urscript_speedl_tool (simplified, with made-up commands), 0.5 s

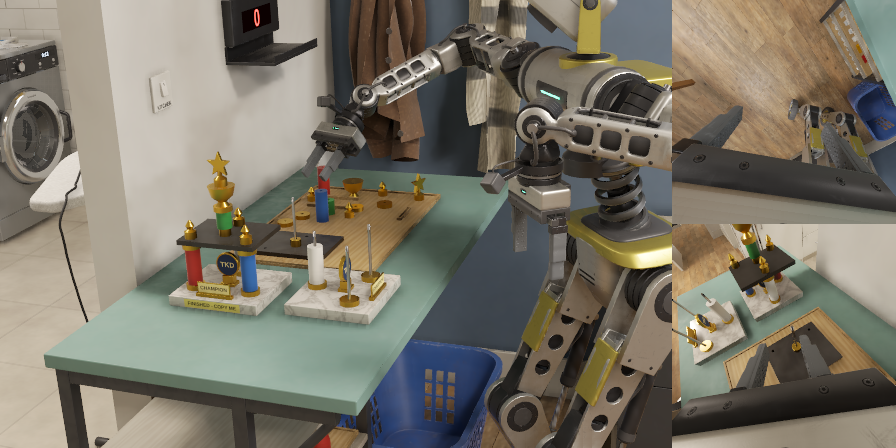R -75 622 2076, -54 61 -58, -73 0 68, 44. L 274 564 1386, 0 100 0, -26 0 96, 110. Base. Camera 793, -2 34 94, 100 5 0

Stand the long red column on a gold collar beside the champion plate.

right: speedl(in_tool([-0.119, 0.165, -0.136, -0.44, -0.21, 0.38]), a=5)
right: rq_move(154)
left: speedl(in_tool([0.000, 0.000, 0.000, 0.00, 0.00, 0.00]), a=5)
left: rq_move(0)
set_base([0.000, 0.000, 0.000])
